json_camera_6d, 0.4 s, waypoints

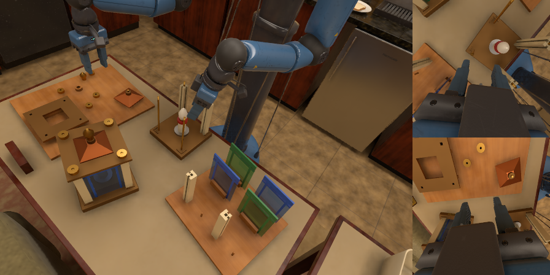R -360 -234 833, -13 62 77, 65 -53 54, 45. L -34 -85 778, -42 50 75, 25 -74 63, 44. Base. Camera 765, 13 -62 -77
{"right": {"position": [-0.360, -0.234, 0.833], "rotation": [-0.745, -0.575, 0.338, 0.654, -0.532, 0.538], "gripper": 0.045}, "left": {"position": [-0.034, -0.085, 0.778], "rotation": [-0.873, -0.451, -0.188, 0.245, -0.738, 0.629], "gripper": 0.044}, "base": [0.000, 0.000, 0.000]}

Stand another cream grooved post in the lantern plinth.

{"right": {"position": [-0.360, -0.234, 0.833], "rotation": [-0.745, -0.575, 0.338, 0.654, -0.532, 0.537], "gripper": 0.045}, "left": {"position": [0.007, 0.047, 0.692], "rotation": [-0.877, -0.098, -0.470, -0.228, -0.776, 0.588], "gripper": 0.044}, "base": [0.000, 0.000, 0.000]}
